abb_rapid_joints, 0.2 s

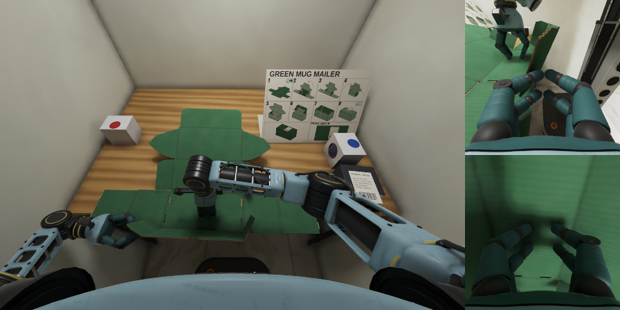R joints 49 2 -81 91 49 -96 81, 333 83 798, 0 0 -100, 100 4 0, 29, tips 19 -24 131, 19 21 131, -19 25 131, -19 -24 131. L joints -30 43 12 84 124 -101 -28, 237 295 822, -4 -99 -14, -100 4 0, 0, tips 19 11 129, 19 -6 127, -19 -8 128, -19 10 128. Torso joints 695. Base. Head 0 54. Camera 121 1 1386, 58 0 -81, 0 -100 0
T_ROB_R: MoveAbsJ [48.7,1.8,-81.4,91.0,48.6,-96.0,81.1], vmax, fine, tool0;
T_ROB_R: g_MoveTo 28.6;
T_ROB_R: Set_thumb [18.5,-24.3,131.3];
T_ROB_R: Set_index [18.6,20.6,130.6];
T_ROB_R: Set_middle [-18.6,25.4,131.5];
T_ROB_R: Set_ring [-18.6,-23.6,131.3];
T_ROB_L: MoveAbsJ [-30.3,42.9,12.2,84.3,124.4,-101.2,-28.1], vmax, fine, tool0;
T_ROB_L: g_MoveTo 0.1;
T_ROB_L: Set_thumb [18.6,10.7,129.1];
T_ROB_L: Set_index [18.6,-5.6,126.8];
T_ROB_L: Set_middle [-18.6,-8.4,128.0];
T_ROB_L: Set_ring [-18.6,9.5,128.0];
Set_torso [694.9];
Set_base [0.0,0.0,0.0];
Set_head [0.0,54.3];

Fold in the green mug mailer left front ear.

T_ROB_R: MoveAbsJ [47.9,2.1,-82.2,89.8,47.8,-94.2,80.5], vmax, fine, tool0;
T_ROB_R: g_MoveTo 31.7;
T_ROB_R: Set_thumb [18.4,-26.1,132.3];
T_ROB_R: Set_index [18.6,23.0,130.7];
T_ROB_R: Set_middle [-18.6,22.4,131.5];
T_ROB_R: Set_ring [-18.6,-20.6,131.3];
T_ROB_L: MoveAbsJ [-26.9,42.3,10.2,87.0,124.2,-98.7,-23.7], vmax, fine, tool0;
T_ROB_L: g_MoveTo 0.0;
T_ROB_L: Set_thumb [18.6,1.7,125.1];
T_ROB_L: Set_index [18.6,3.4,121.8];
T_ROB_L: Set_middle [-18.6,3.6,122.0];
T_ROB_L: Set_ring [-18.6,-2.5,122.0];
Set_torso [693.7];
Set_base [0.1,0.0,0.0];
Set_head [0.1,54.2];
